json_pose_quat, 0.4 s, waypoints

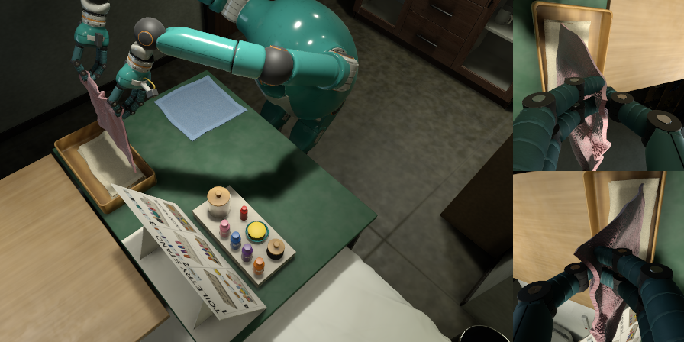R 676 -210 300, 47 12 -87, -88 8 -46, 0, tips 0 -8 146, 12 3 147, -12 4 147. L 680 -28 301, 47 -13 -87, 88 5 47, 0, tips 0 8 145, 12 -3 146, -12 -3 147. Base. Camera 942 719 1057, -43 -40 -81, -73 68 5
{"right": {"position": [0.676, -0.210, 0.300], "rotation": [0.219, -0.669, 0.700, -0.121], "gripper": 0.000, "thumb": [0.000, -0.008, 0.146], "index": [0.012, 0.003, 0.147], "middle": [-0.012, 0.004, 0.147]}, "left": {"position": [0.680, -0.028, 0.301], "rotation": [0.221, 0.680, 0.689, 0.121], "gripper": 0.000, "thumb": [0.000, 0.008, 0.145], "index": [0.012, -0.003, 0.146], "middle": [-0.012, -0.003, 0.147]}, "base": [0.000, 0.000, 0.000]}

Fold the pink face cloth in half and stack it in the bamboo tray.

{"right": {"position": [0.676, -0.210, 0.298], "thumb": [0.000, 0.016, 0.134], "index": [0.012, -0.015, 0.138], "middle": [-0.012, -0.015, 0.138]}, "left": {"position": [0.680, -0.028, 0.299], "thumb": [0.000, -0.014, 0.133], "index": [0.012, 0.013, 0.138], "middle": [-0.012, 0.015, 0.137]}, "base": [0.000, 0.001, 0.000]}
